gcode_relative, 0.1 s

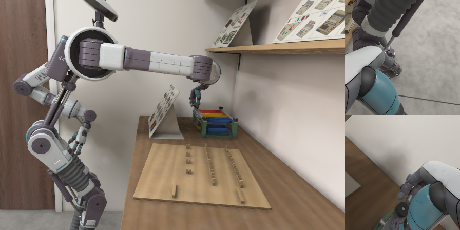R 795 113 947, 1 1 -100, 9 100 1, 42, tips 22 28 153, 34 89 155, 9 90 154. L -4 355 619, -53 33 -78, -1 92 40, 119, tips 21 14 152, 30 -130 154, 6 -130 154. Base. Camera -114 -1417 1280, 42 88 -23, 91 -42 6

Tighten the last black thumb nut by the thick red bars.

T1 G91 G1 X0.0 Y0.0 Z0.0 A0.0 B0.0 C0.0 S44.7
